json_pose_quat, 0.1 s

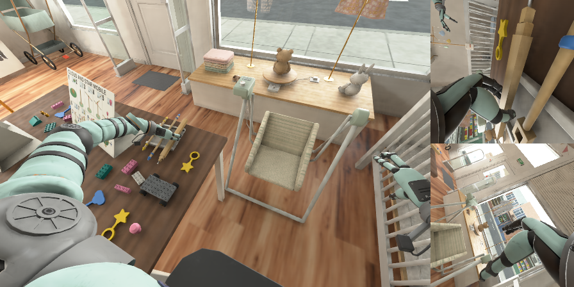R 504 -234 227, 63 1 -77, 65 54 54, 81, tips 13 -10 103, 18 89 104, 3 90 105. L 536 497 26, 59 7 -80, -13 99 0, 34, tips 12 -16 104, 18 -62 105, 3 -63 105. Base. Head 26 43. Camera 134 37 640, 56 32 -77, 44 -90 -6
{"right": {"position": [0.504, -0.234, 0.227], "rotation": [0.293, 0.453, 0.826, 0.164], "gripper": 0.081, "thumb": [0.013, -0.010, 0.103], "index": [0.018, 0.089, 0.104], "middle": [0.003, 0.090, 0.105]}, "left": {"position": [0.536, 0.497, 0.026], "rotation": [0.314, -0.061, 0.947, 0.019], "gripper": 0.034, "thumb": [0.012, -0.016, 0.104], "index": [0.018, -0.062, 0.105], "middle": [0.003, -0.063, 0.105]}, "base": [0.000, 0.000, 0.000], "head": [0.458, 0.758]}

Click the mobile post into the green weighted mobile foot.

{"left": {"position": [0.536, 0.494, 0.026], "gripper": 0.026, "thumb": [0.012, -0.020, 0.104], "index": [0.018, -0.059, 0.105], "middle": [0.003, -0.059, 0.105]}}
